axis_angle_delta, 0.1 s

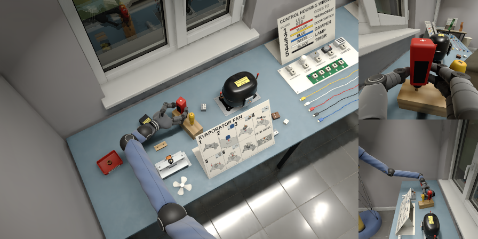R 362 -1125 158, -64 -70 -32, -74 67 2, 35, tips 0 -27 175, 15 30 178, -15 30 179. Base. Camera 272 -321 1642, 6 -44 -89, -100 -4 -4

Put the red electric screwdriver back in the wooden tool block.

position: 0.1 0.1 -0.4; rotation: 0.63 -0.63 0.46 0.3; gripper: 2.1; thumb: 0.0 2.8 -1.1; index: 0.0 -2.6 -0.9; middle: 0.0 -2.6 -0.9
base: 0.0 0.0 0.0
